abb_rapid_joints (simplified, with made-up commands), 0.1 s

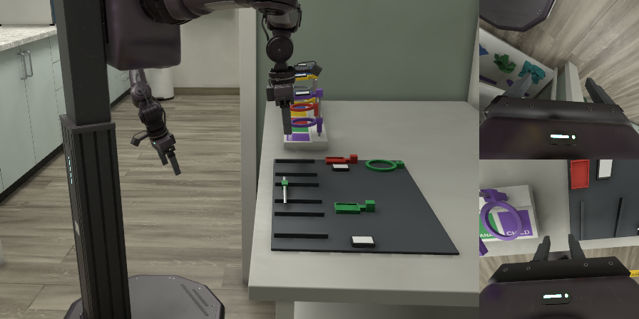R joints 115 75 -130 134 -74 -12 -2, 339 -297 903, 9 -6 -99, -54 -84 0, 36. L joints 42 64 -127 111 12 -43 97, 220 269 638, 30 0 -96, 0 100 0, 110. Torso joints 736. Base. Camera -431 -1476 1305, 44 83 -33, 88 -47 -1
T_ROB_R: MoveAbsJ [115.0,74.7,-129.8,133.9,-73.9,-12.4,-1.5], v10, fine, tool0;
T_ROB_R: g_MoveTo 36.0;
T_ROB_L: MoveAbsJ [42.3,64.4,-126.7,110.6,11.9,-43.4,97.2], v10, fine, tool0;
T_ROB_L: g_MoveTo 110.0;
Set_torso [736.0];
Set_base [0.0,0.0,0.0];

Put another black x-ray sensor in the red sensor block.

T_ROB_R: MoveAbsJ [114.6,82.8,-129.1,126.6,-75.1,-10.5,-15.7], v400, fine, tool0;
T_ROB_L: MoveAbsJ [42.4,64.5,-126.6,110.7,11.7,-43.4,97.2], v10, fine, tool0;
Set_base [0.0,-0.1,0.0];
